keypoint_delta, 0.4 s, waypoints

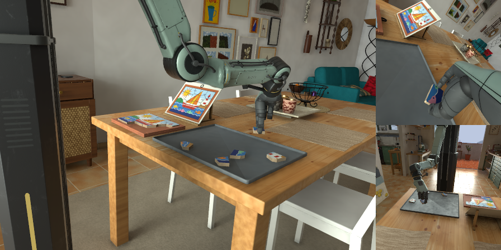R 298 289 1047, 0 100 -1, 17 1 98, 31, tips 20 21 149, 20 90 150, 8 54 76, -13 51 67. Base. Camera 371, 1 27 96, 100 -5 0

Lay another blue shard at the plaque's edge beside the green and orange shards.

R421497527487500516506501478t502511498i500489498m500500500r500501500
